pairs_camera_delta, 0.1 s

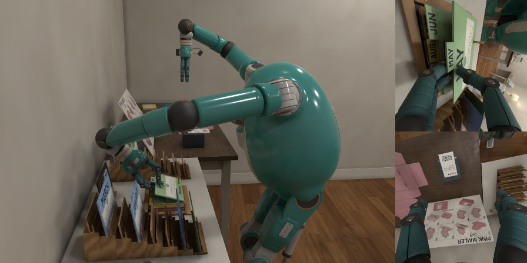R -59 -266 1650, -1 96 28, -2 28 -96, 126, tips 0 -75 146, 12 74 147, -12 74 147. L -135 176 1179, 69 66 30, 71 -69 -13, 0, tips 0 -1 141, 12 -15 150, -12 -15 149. Base. Camera 576, 1 -96 -28

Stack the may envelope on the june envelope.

L: position x=+0 y=-1 z=+0 rotation rx=+0.0 ry=+0.0 rz=+0.1 grip=+15 thumb thumb_x=+0 thumb_y=+9 thumb_z=+0 index index_x=+0 index_y=-10 index_z=-1 middle middle_x=+0 middle_y=-10 middle_z=-1 | base forward=+0 left=+0 turn_left=+0.0
